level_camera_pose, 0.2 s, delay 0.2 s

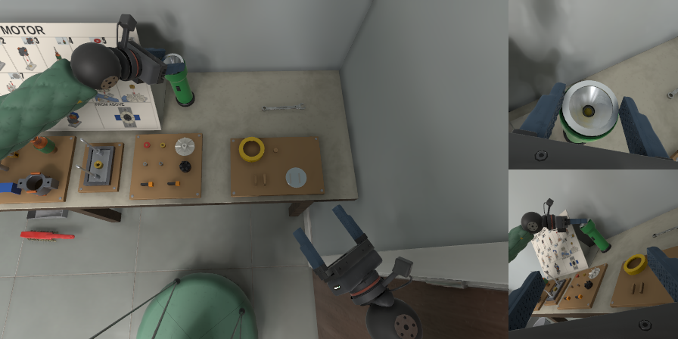R 144 553 72, -52 7 85, 78 43 45, 110. L -204 603 495, 48 63 61, 79 0 -61, 59. Camera 789, 2 95 31, 100 -2 0
R536638268448507585578543545110 L449651374548563561579500439059

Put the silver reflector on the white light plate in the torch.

L449652374547563561579500439057
